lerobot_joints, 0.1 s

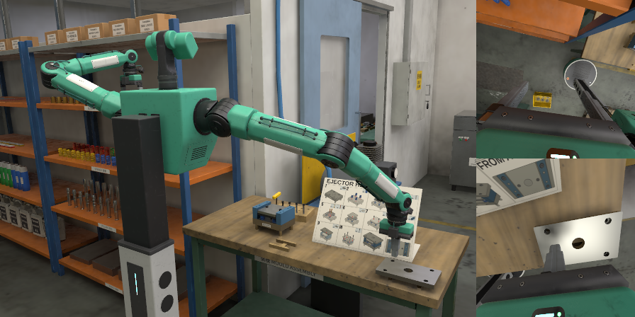R joints 30 76 -67 59 -80 52 -21, 403 -766 80, 1 1 -100, -4 -100 -1, 0. L joints 41 122 -18 120 125 -100 17, 301 502 643, 0 0 -100, 0 -100 0, 110. Torso joints 867. Base. Camera -1069 -1122 773, 79 57 -22, 58 -82 -4
{"right_j1.pos": 29.7, "right_j2.pos": 75.9, "right_j3.pos": -66.7, "right_j4.pos": 58.7, "right_j5.pos": -80.5, "right_j6.pos": 52.3, "right_j7.pos": -21.3, "right_grip.pos": 0, "left_j1.pos": 41.4, "left_j2.pos": 122.3, "left_j3.pos": -18.0, "left_j4.pos": 120.2, "left_j5.pos": 125.0, "left_j6.pos": -99.9, "left_j7.pos": 16.6, "left_grip.pos": 100, "t1.pos": 867.5, "forward.pos": 0.0, "left.pos": 0.0, "turn_left.pos": 0.0}

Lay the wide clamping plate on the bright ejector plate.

{"right_j1.pos": 31.5, "right_j2.pos": 72.8, "right_j3.pos": -68.2, "right_j4.pos": 47.6, "right_j5.pos": -75.6, "right_j6.pos": 53.7, "right_j7.pos": -31.1, "right_grip.pos": 0, "left_j1.pos": 41.2, "left_j2.pos": 122.3, "left_j3.pos": -17.8, "left_j4.pos": 120.1, "left_j5.pos": 125.1, "left_j6.pos": -100.0, "left_j7.pos": 16.6, "left_grip.pos": 100, "t1.pos": 866.6, "forward.pos": 0.0, "left.pos": 0.2, "turn_left.pos": 0.0}
